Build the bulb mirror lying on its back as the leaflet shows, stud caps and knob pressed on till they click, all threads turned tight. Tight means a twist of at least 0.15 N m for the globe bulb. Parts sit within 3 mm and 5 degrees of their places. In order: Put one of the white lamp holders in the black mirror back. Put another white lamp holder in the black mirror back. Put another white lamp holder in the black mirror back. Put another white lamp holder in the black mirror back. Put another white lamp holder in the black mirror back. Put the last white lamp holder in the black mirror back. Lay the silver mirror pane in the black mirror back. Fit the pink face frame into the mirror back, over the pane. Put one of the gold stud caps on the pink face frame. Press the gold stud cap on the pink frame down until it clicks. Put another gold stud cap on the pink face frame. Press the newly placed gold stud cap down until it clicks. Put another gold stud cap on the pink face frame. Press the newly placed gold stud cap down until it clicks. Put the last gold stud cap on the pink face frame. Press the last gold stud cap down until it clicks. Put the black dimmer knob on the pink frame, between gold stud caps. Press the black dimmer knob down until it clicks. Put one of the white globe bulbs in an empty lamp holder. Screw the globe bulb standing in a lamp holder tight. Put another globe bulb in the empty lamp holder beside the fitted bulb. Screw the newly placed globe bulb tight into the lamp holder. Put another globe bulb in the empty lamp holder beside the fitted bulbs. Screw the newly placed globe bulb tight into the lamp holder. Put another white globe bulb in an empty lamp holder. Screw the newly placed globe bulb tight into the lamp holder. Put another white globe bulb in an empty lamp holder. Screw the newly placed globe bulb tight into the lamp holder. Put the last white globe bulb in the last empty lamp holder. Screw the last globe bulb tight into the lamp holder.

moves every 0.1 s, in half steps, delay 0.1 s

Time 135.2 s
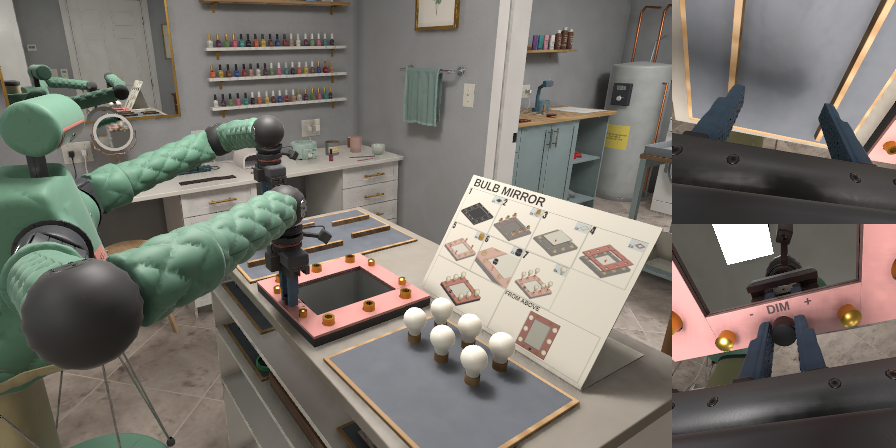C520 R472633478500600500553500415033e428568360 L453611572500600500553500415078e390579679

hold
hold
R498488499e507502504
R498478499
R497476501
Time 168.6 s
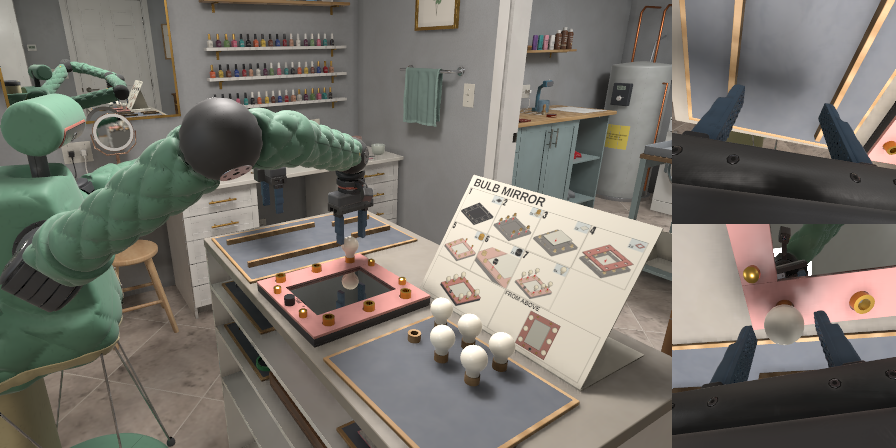C520 R508616529500600500423500436060e453533416 L453611572500600500553500415078e391579679

R552482416500466500500
R555496408500464500500e505546451
R552502410500464500500e507548454
R552502412498466499500e505544459
R552500412498466499500e503540463
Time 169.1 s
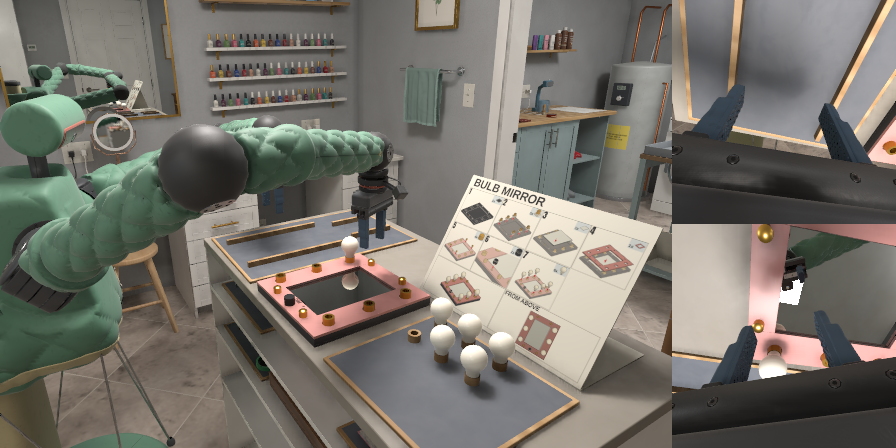C520 R522613506500600501447501416060e451542400 L453611572500600500553500415078e391579679

R554500410498464499500e503540465
R552502410500464500500e504538470
R552502410500464500500e502538473
R552502410498466499500e505536478
R554502412498466499500
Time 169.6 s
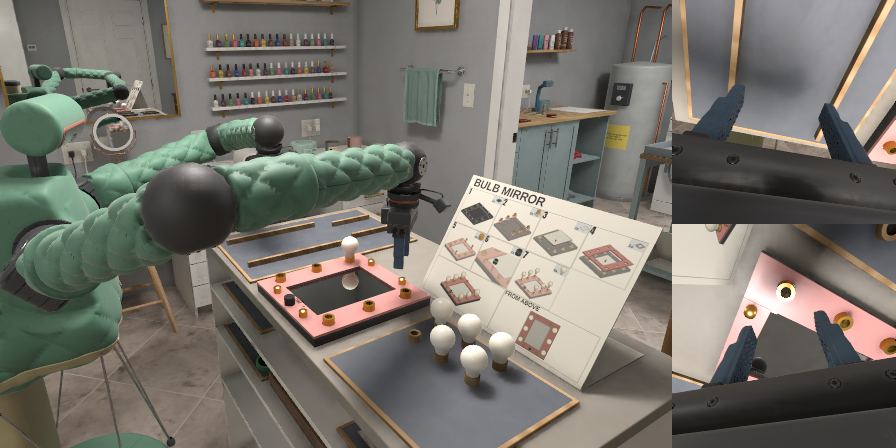C520 R537614482499600501477500403060e449552389 L453611572500600500553500415078e390579679

R551502415499466497500
R550506417501466498500
R542510429500472500500
R529512450498480499500
R515508473498488499500
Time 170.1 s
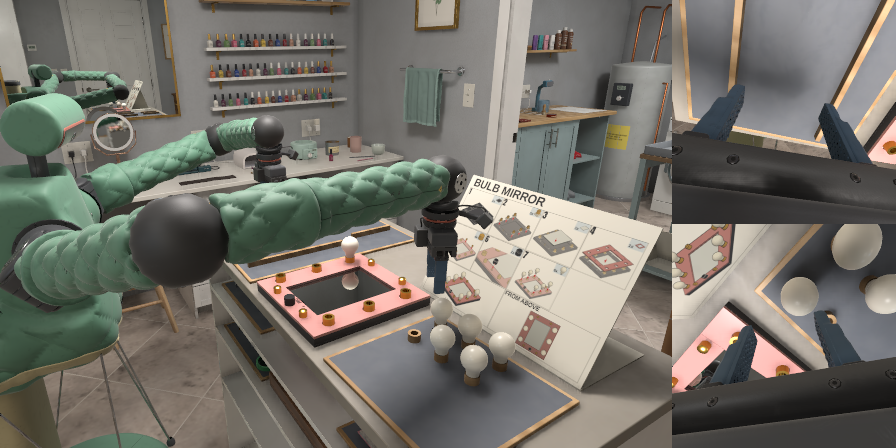C520 R550617461499600501505501400060e448558383 L453611572500600500553500415078e390579679

R503500490
hold
hold
hold
hold
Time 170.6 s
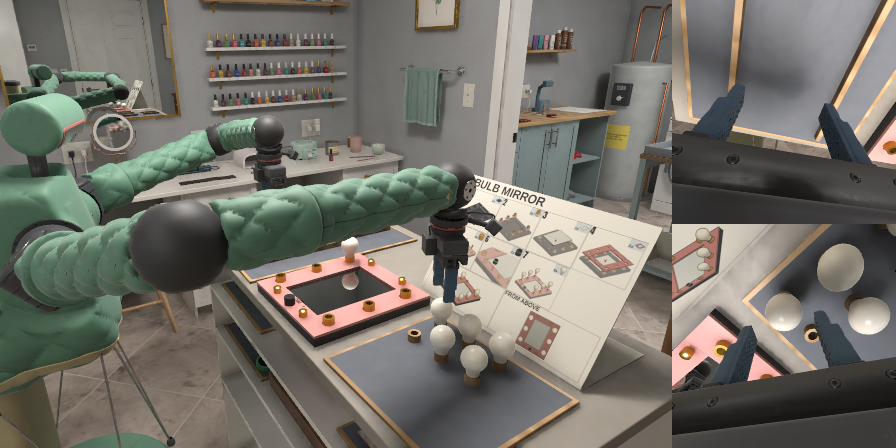C520 R551618458500600500508500400060e448558383 L453611572500600500553500415078e390579679

R497516501
R496536501e515522507
R496544499
R496544499
R497538501
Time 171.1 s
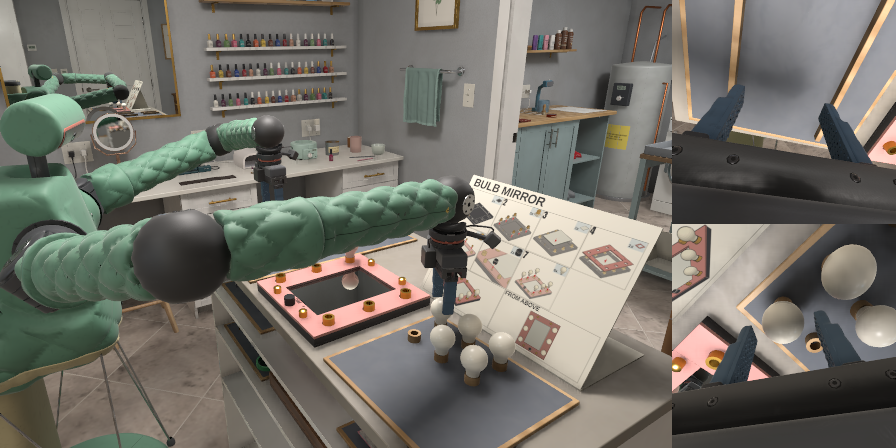C520 R551627458499600500508500400060e449562382 L453611572500600500553500415078e390579679

R497530503501500498478
R495514503
R496502501
hold
R498494499
R497474501
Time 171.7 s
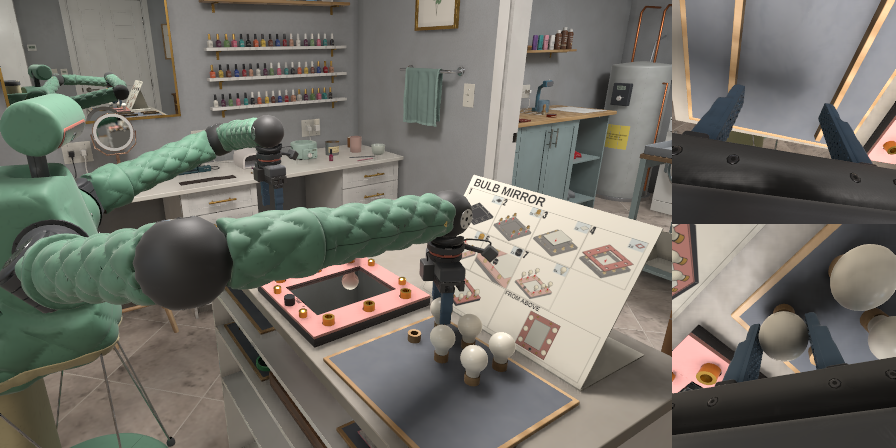C520 R551632458500600500508500400043e449563382 L453611572500600500553500415078e390579679

R492454506
R468456527
R442470550500492500500e503492509
R430482561499454502500e506500508
R433488558499414502500e508506507
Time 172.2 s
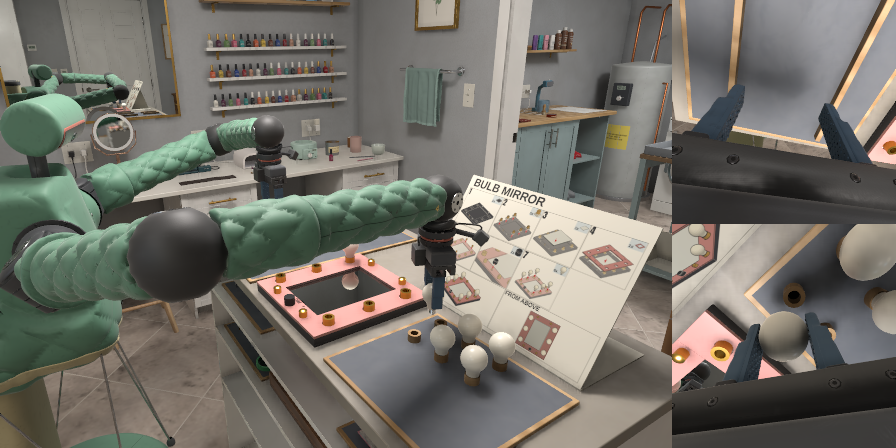C520 R543624465500600500514500401043e447560381 L453611572500600500553500415078e390579679

R437490557500392500500e511506510
R438492556500388500500e511506510
R435492557500388500500e513506513
R435490557499388502500e516506516
R433490558499386502500
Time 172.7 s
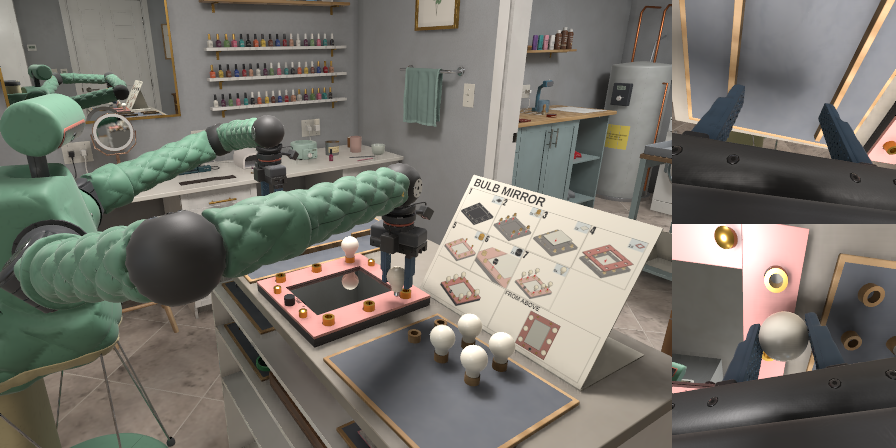C520 R527623480501600500590499456043e448562381 L453611572500600500553500415078e390579679

R435490559500386500500e509478524
R435492557502388501500e510474528
R435490557500386500500e514486528
R435492557500388500500e520500528
R438492556499390502500e520496528
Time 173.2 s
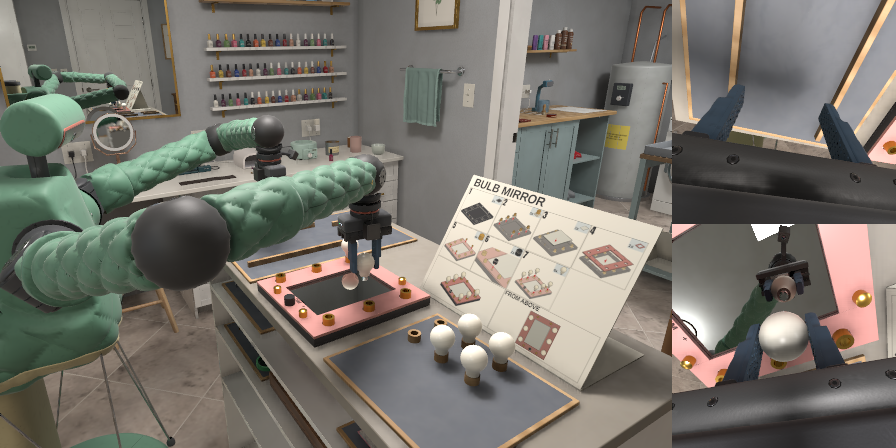C520 R511621495501600500583500556043e449558385 L453611572500600500553500415078e390579679

R438490556499388502500e515474537
R435490557500388500500
R435490557502388501500
R438494556502390501500
R444496551500388500500e516480541
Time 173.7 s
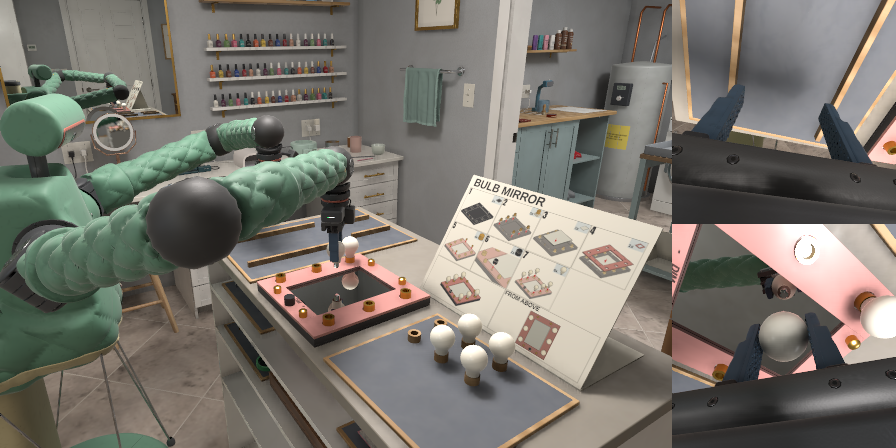C520 R495620511500600500494500600043e452553393 L453611572500600500553500415078e391579679

R450500543500388500500e517484539
R462506532500388500500e522506530
R475516519499394502500e524526516
R489510507500432500500
hold
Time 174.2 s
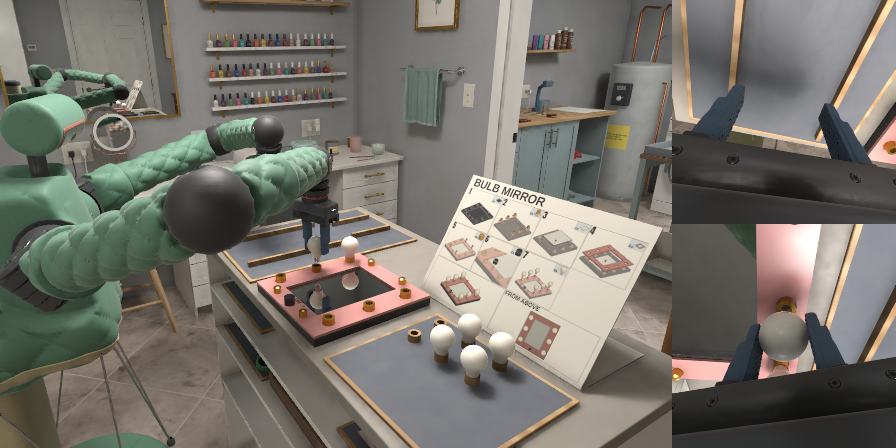C520 R485622519500600500414500552043e455554397 L453611572500600500553500415078e391579679

hold
R495496503500500500500
R497498503
R497504501
R498510499
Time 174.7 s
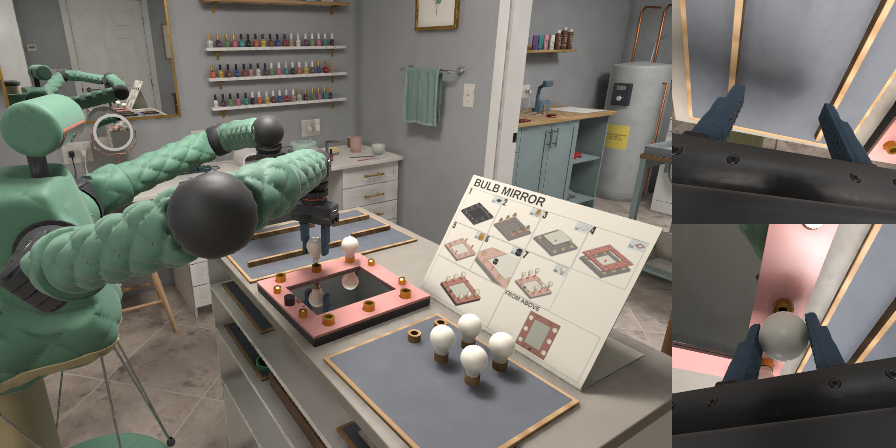C520 R485622519500600500412500548043e455554397 L453611572500600500553500415078e391579679

R498510499
R498508499
R496506501
R496504501
hold
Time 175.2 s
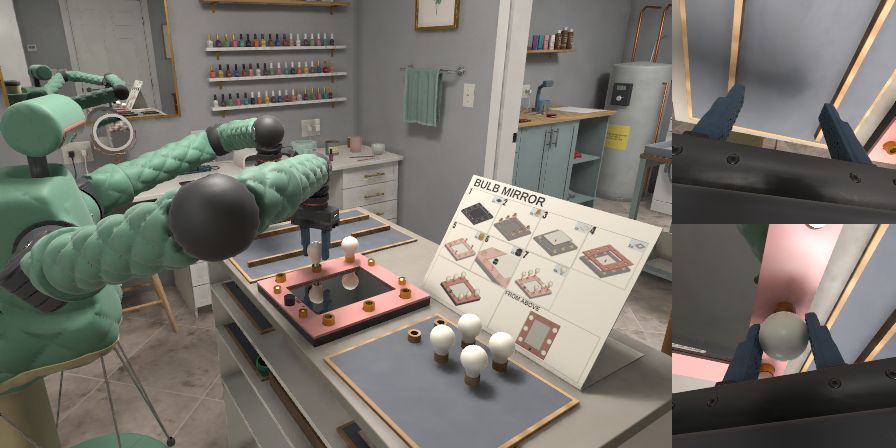C520 R485625519500600500412500548043e456554397 L453611572500600500553500415078e391579679

hold
R497500501500546500500
R497500501500592500500e502486513
R497500501500614500500
R497500501500618500500
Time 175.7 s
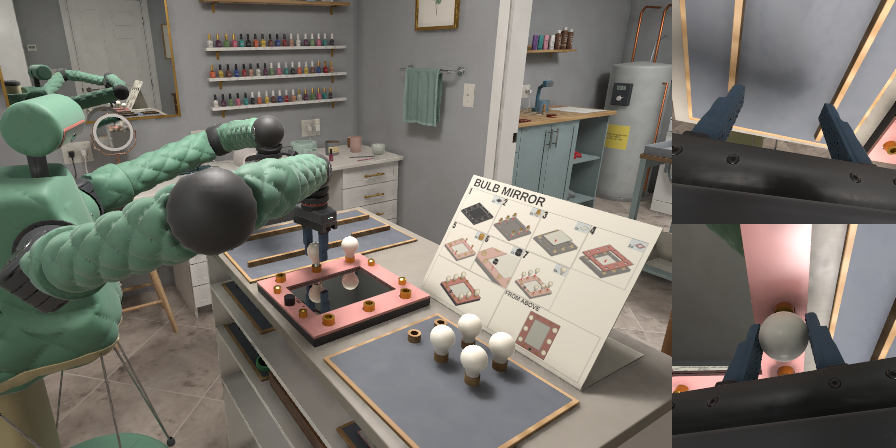C520 R485626519500600500448500586043e455551398 L453611572500600500553500415078e391579679

R497500501500616500500e497476516
R497500501500616500500
R498500499500616500500
R497500501500618500500e494470519
R496500501498616499500
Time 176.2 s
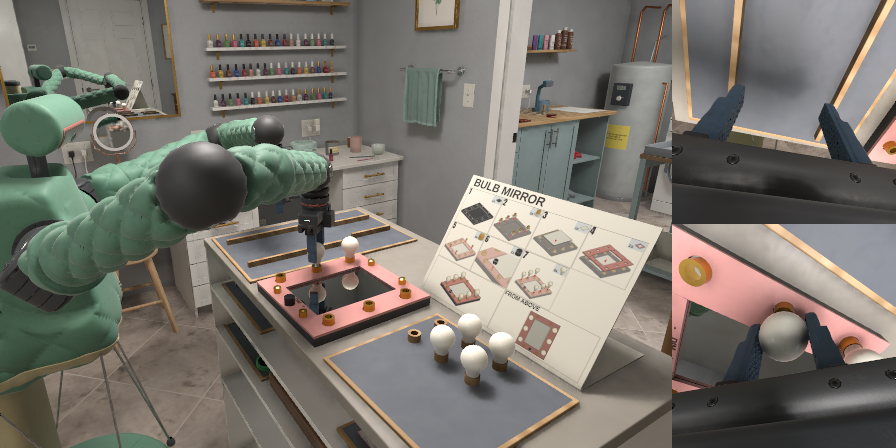C520 R485626519500600500549500587043e451543400 L453611572500600500553500415078e391579679

R496500501498614499500e495470523
R496500501500614500500
R498500499500616500500
R498500499500616500500
R496500501498614499500
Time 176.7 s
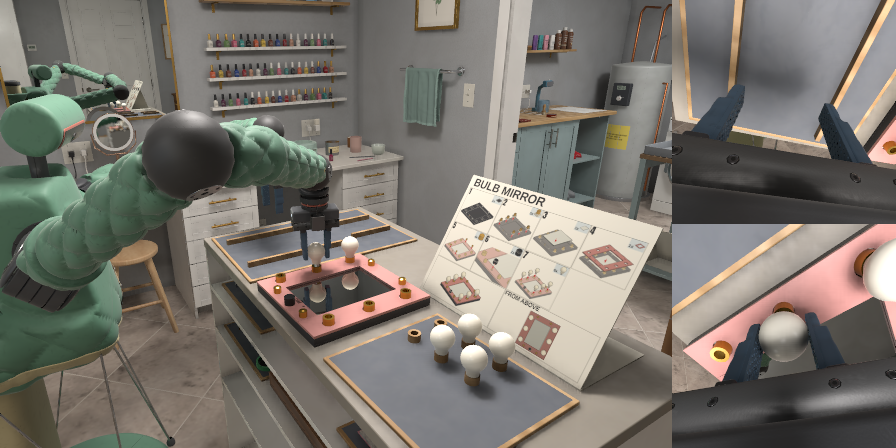C520 R485626519500600501600500502043e446532404 L453611572500600500553500415078e391579679

R496500501498616499500e489458534
R497500501500616500500
R497500501502614501500
R496500501500616500500
R496500501500616500500
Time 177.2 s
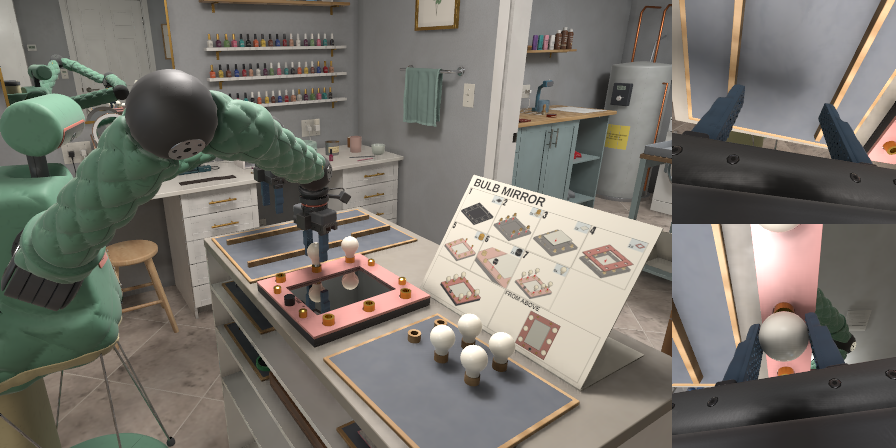C520 R485626519500600500551500414043e440519412 L453611572500600500553500415078e391579679

R497500501499614502500
R497500501499614502500
R497500501500614500500e490472543
R496500499499614497500e503494522
R496500499500608500500e513506511
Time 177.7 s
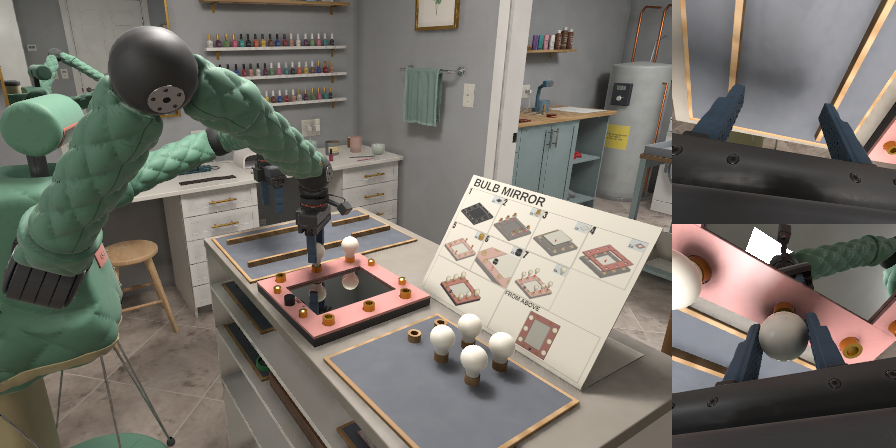C520 R485626519500600500452500413043e433509420 L453611572500600500553500415078e391579679

R498500499500568500500e515508511
R498498499500528500500
hold
hold
R496498501498500499510
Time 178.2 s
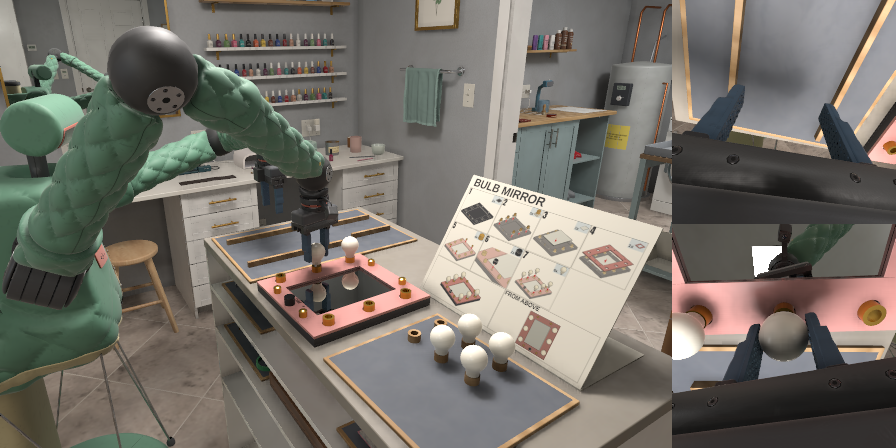C520 R485626519500600501427500432043e433509420 L453611572500600500553500415078e391579679

hold
hold
hold
R497498501500492500500
R497498501500452500500
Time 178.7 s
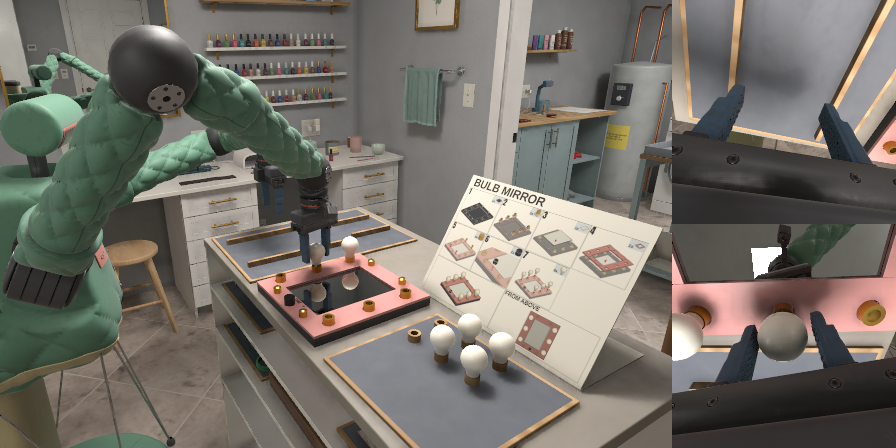C520 R485626519500600500428500430053e434509421 L453611572500600500553500415078e391579679

R498498499500410500500
R499498497500390500500
R498498499500386500500
R498496499500386500500
R497496501500386500500
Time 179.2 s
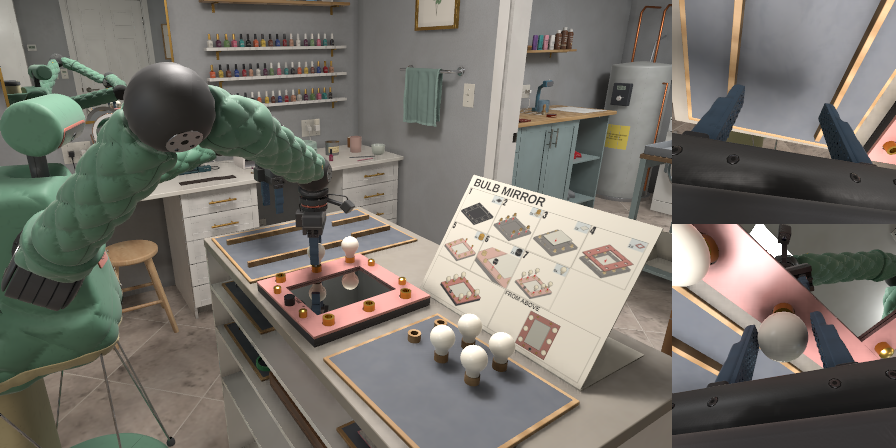C520 R485626519500600500514500401053e442523409 L453611572500600500553500415078e391579679

R497496501500386500500
R497498501500384500500
R497498501500388500500
R497498501500386500500e532550492
R497496501500386500500
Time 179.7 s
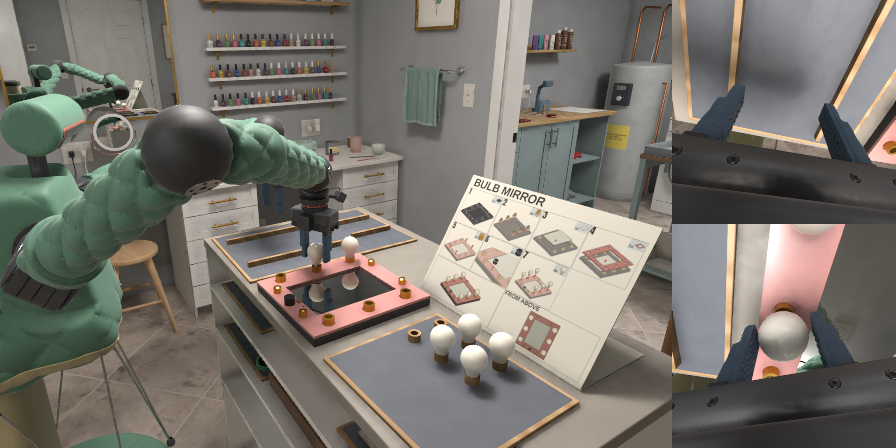C520 R485626519500600500593500463053e448536403 L453611572500600500553500415078e391579679

R496498501500386500500
R496498501500384500500e526544498
R497496501500384500500
R497496501501388498500e523540501
R497498501501386498500
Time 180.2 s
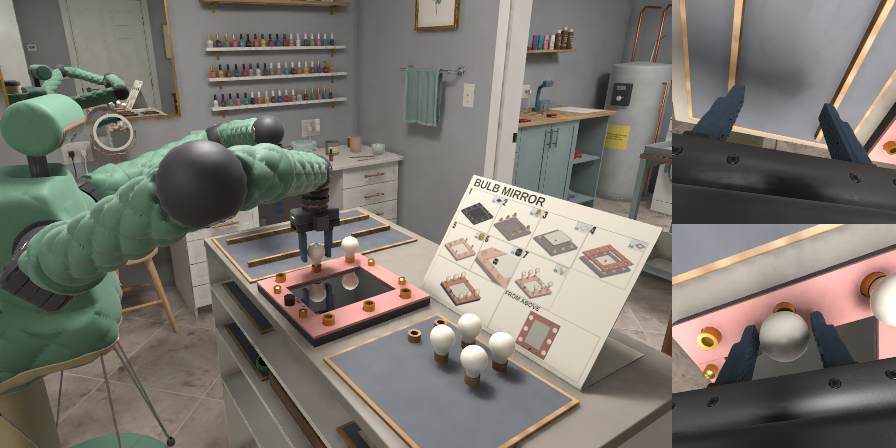C520 R485626519500600500579500561053e452546399 L453611572500600500553500415078e391579679

R496498501500384500500e521538500
R497496501500386500500
R497498501500386500500e520534502
R497496501500386500500
R497498501500384500500e518532504
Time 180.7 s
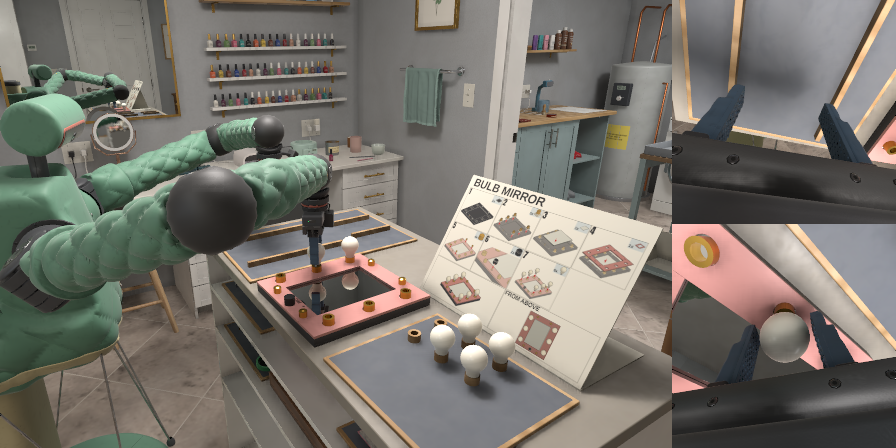C520 R485626519499600500486500599053e456553397 L453611572500600500553500415078e391578679

R497496501501386498500
R497498501500384500500e516530503
R497496501500394500500
R497498501500432500500
hold
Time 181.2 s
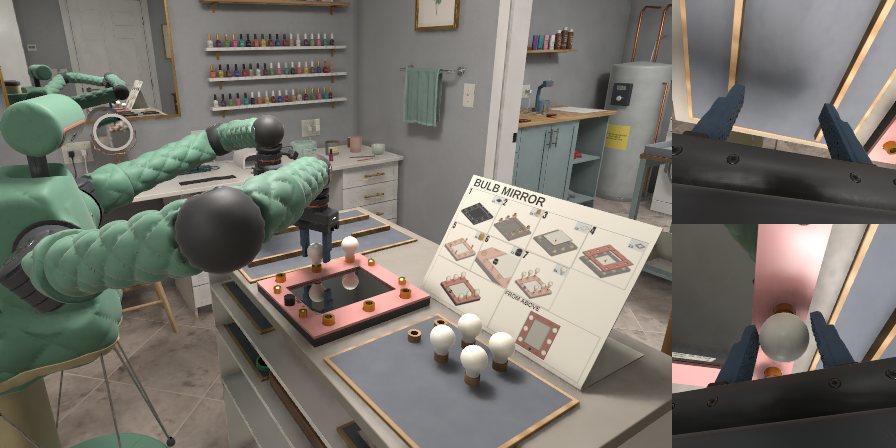C520 R485626519500600500413500550053e457559396 L453611572500600500553500415078e391579679

R496496501500496500500
R496496501500500500485
hold
hold
hold
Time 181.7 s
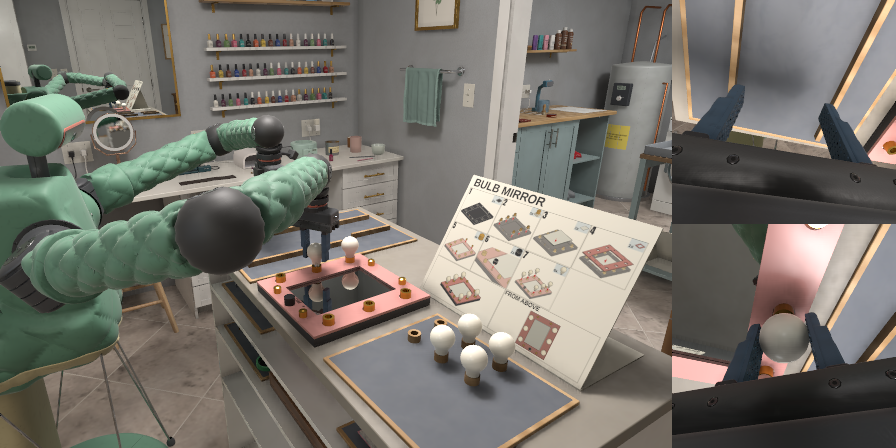C520 R485626519500600500412500548043e457559396 L453611572500600500553500415078e391579679

R497498501500508500500
R497498501500546500500e505498510
R497498501500588500500e503492511
R497498501499610497500
R497498501499612497500e499480515
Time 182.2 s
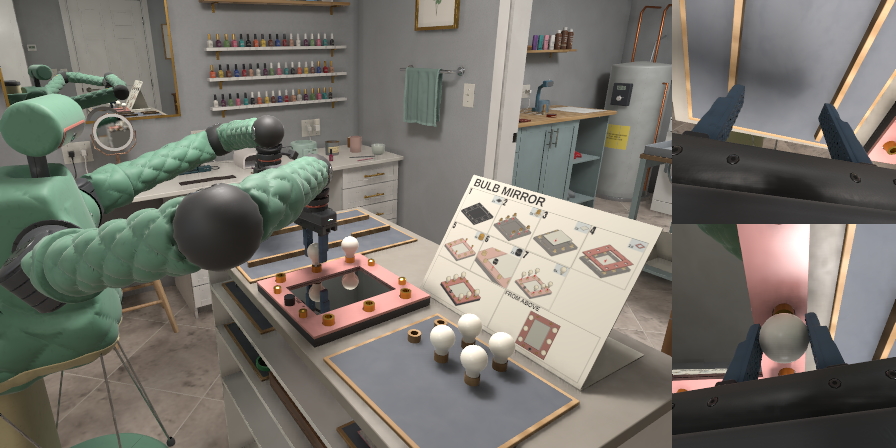C520 R485626519500600500448499586043e456556397 L453611572500600500553500415078e391579679

R498498499498616499500
R498498499500616500500e499478516
R498498499498614499500
R498498499498616499500e498474518
R498498499498614499500
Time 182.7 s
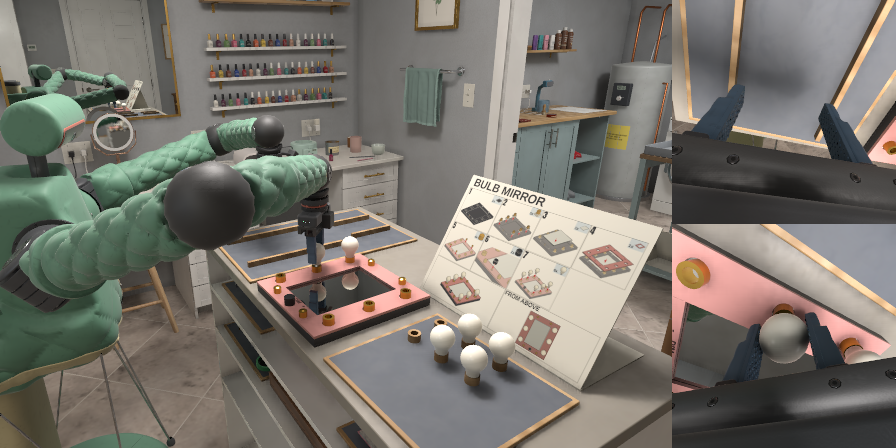C520 R485626519500600501549499587043e454549398 L453611572500600500553500415078e391579679

R498498499497614501500e498474520
R498498499497616501500
R496498499498616499500
R496498499498616499500e495468523
R496498499499614502500
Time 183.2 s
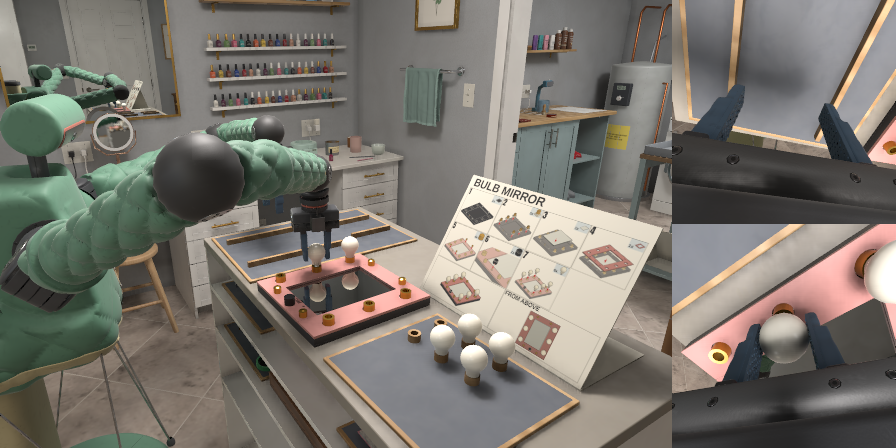C520 R485627519501600500600499501043e450540401 L453611572500600500553500415078e391579679

R496498501499614502500
R496498501500614500500
R496498501500616500500e490464530
R496498501500616500500
R496498501500616500500
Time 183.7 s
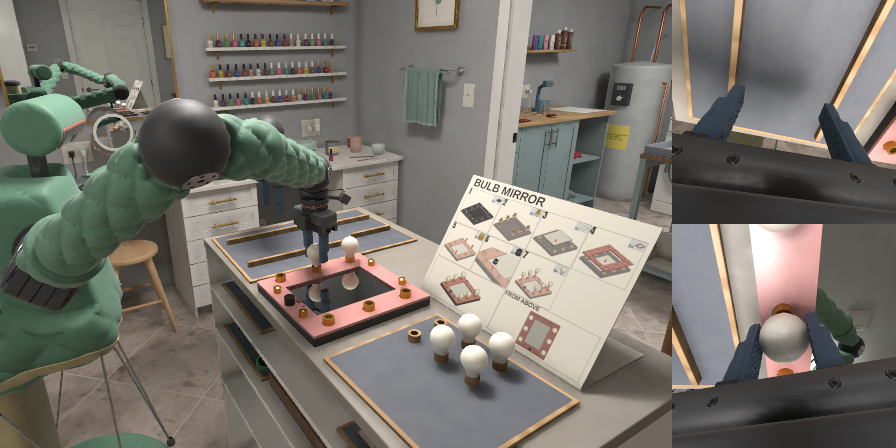C520 R485627519500600500551500414043e445529406 L453611572500600500553500415078e391579679

R496498501500616500500
R496498501500616500500
R496498501500614500500
R496498501500614500500
R497498501500608500510
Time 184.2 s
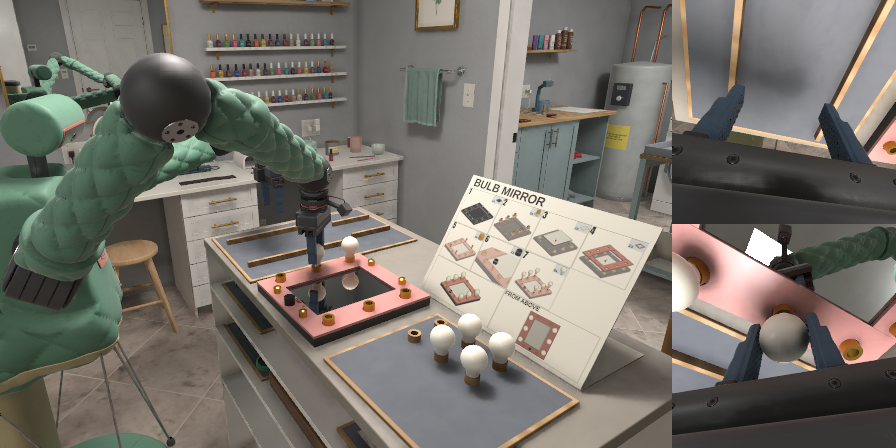C520 R485627519500600500452500413043e437514416 L453611572500600500553500415078e391579679

R497498501500568500500
R497498501500526500500
hold
hold
hold
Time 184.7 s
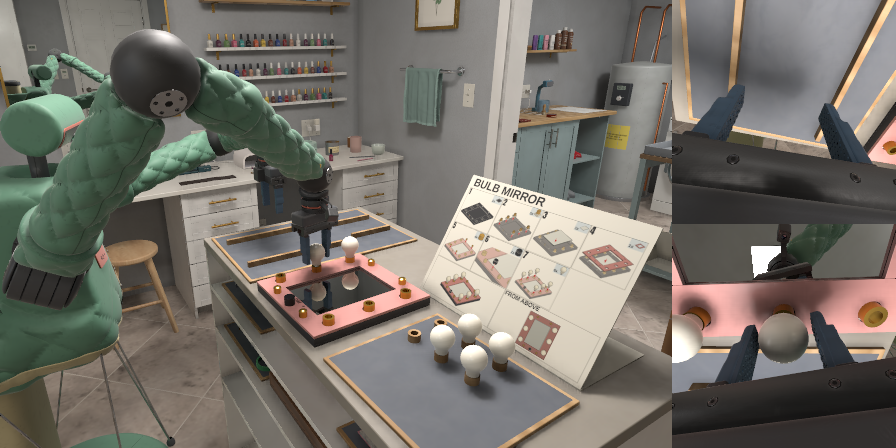C520 R485627519500600500427500431053e434510420 L453611572500600500553500415078e391579679

hold
R496496501498454499500
R496496501498406499500
R498498499500386500500
R500498500502388501500
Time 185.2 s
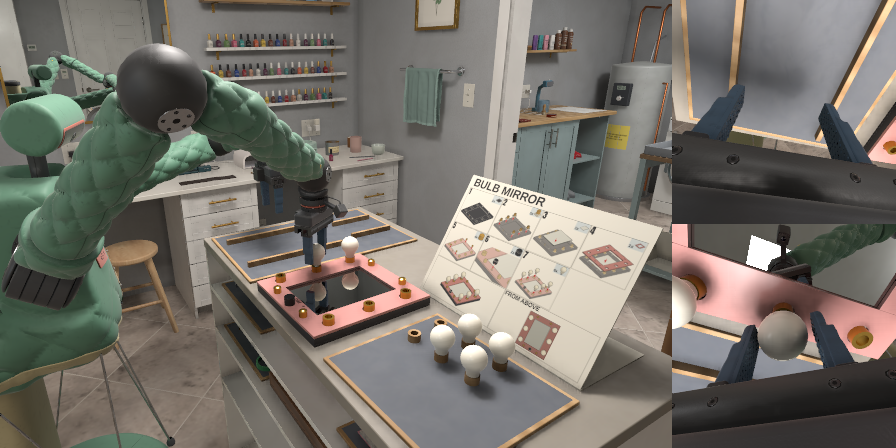C520 R485627519500600500472500404053e439518413 L453611572500600500553500415078e391579679

R498498499500384500500
R496496501500386500500
R495496503500386500500
R497496501500386500500e537556485
R497498501500384500500
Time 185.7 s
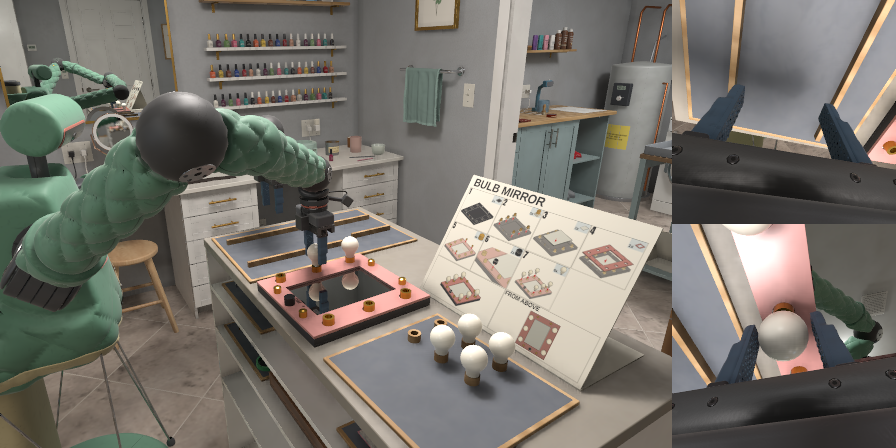C520 R485627519500600500569500428053e447532405 L453611572500600500553500415078e391579679

R498498499500384500500
R497498501500386500500e527546494
R497496501500386500500
R497498501500384500500
R497498501501386498500e523540499
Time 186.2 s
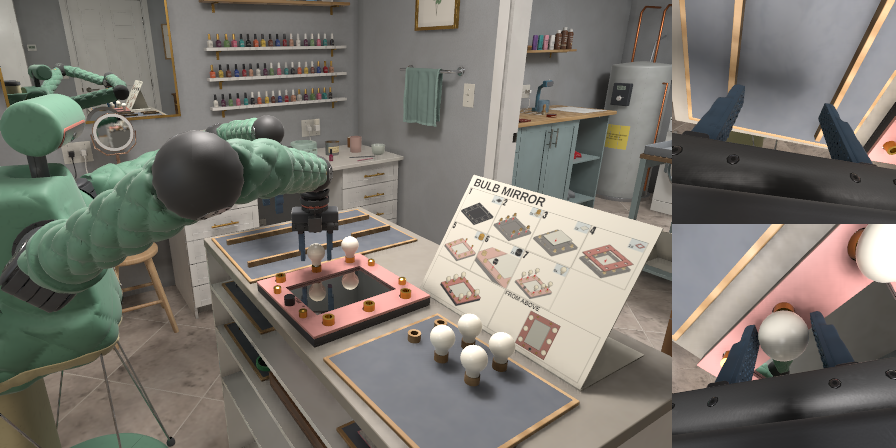C520 R485627519499600500597501524053e451543400 L453611572500600500553500415078e391579679

R497498501501386498500
R496498501500386500500e521538499
R496496501500386500500
R497496501500386500500e518534502
R497496501500384500500
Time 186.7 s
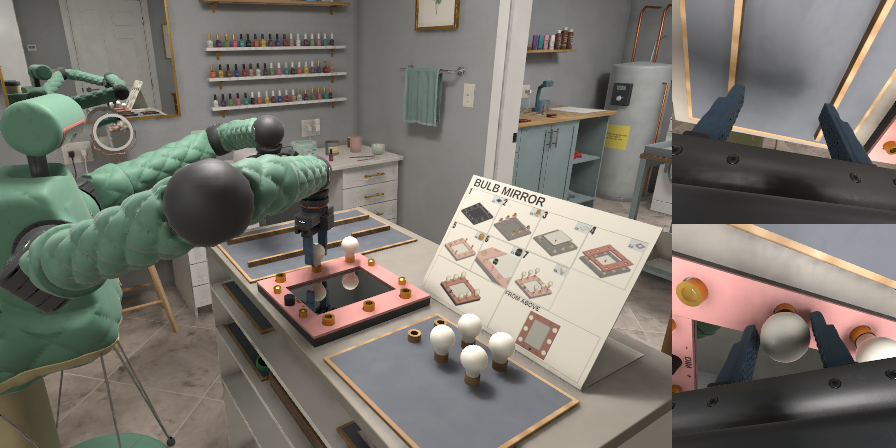C520 R485627519500600500529500596053e455551398 L453611572500600500553500415078e391579679

R497498501500384500500e518534502
R497498501500386500500
R497498501500384500500e518530504
R497496501501386498500
R496496499500394500500e514528502
